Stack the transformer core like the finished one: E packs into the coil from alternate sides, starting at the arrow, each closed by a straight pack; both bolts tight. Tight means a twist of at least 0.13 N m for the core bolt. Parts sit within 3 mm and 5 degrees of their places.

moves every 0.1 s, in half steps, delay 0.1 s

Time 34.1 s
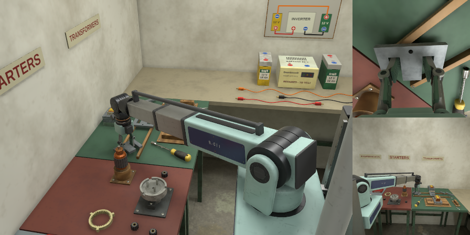C531 R435712549501600500574500567044e451651530

hold
R500500500500500500490
R500500500500500500490
R500490500500500500490
R500474500
R500460500
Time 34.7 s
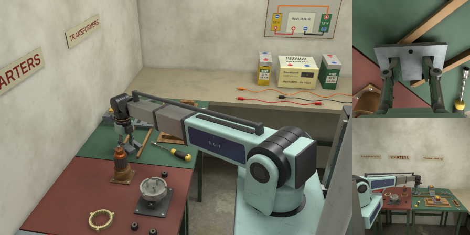C531 R435712549501600500574500567038e451651530

R502450500
R502454500
hold
R500482500
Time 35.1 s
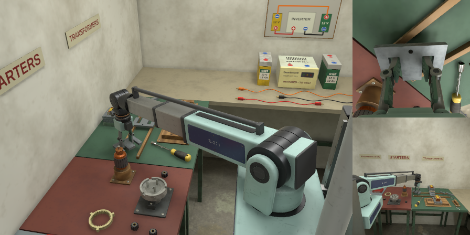C531 R435707549501600500574500567038e451646530

hold
hold
hold
R512482512502508502500
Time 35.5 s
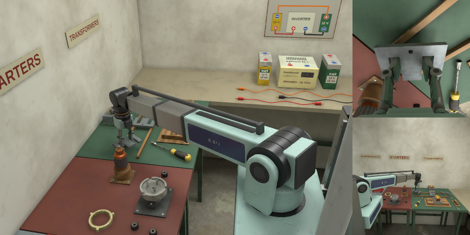C531 R435705549501600500574500567038e451645530

R523468530504516504500
R547454559508526508500
R567450583512532510500
R584450604518538514500
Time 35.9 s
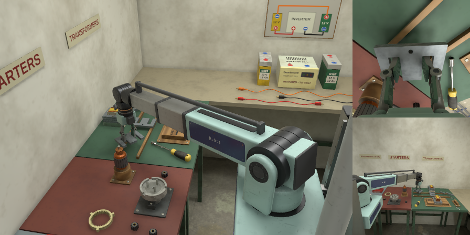C531 R439701554498600502579500561038e455642532

R594452618522540518500
R600456624524540518500
R602460628522538518500
R604464628518538514500
